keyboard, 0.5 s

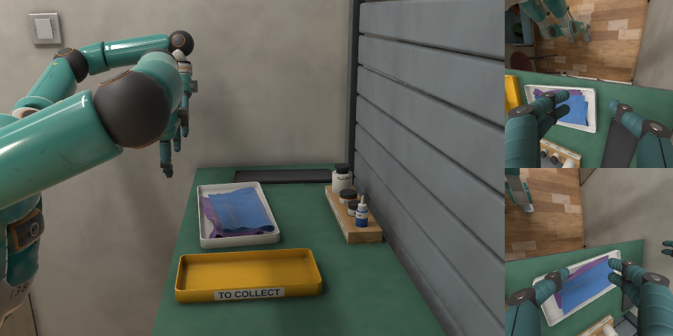R -186 298 1000, -6 87 50, -1 -50 87, 56, tips 0 -37 146, 12 36 147, -12 36 146. L -196 302 1276, 0 94 -34, -2 34 94, 55, tips 0 37 146, 12 -36 146, -12 -36 146. Base. Camera 477, -1 31 95, 100 3 0

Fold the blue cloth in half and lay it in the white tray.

esc
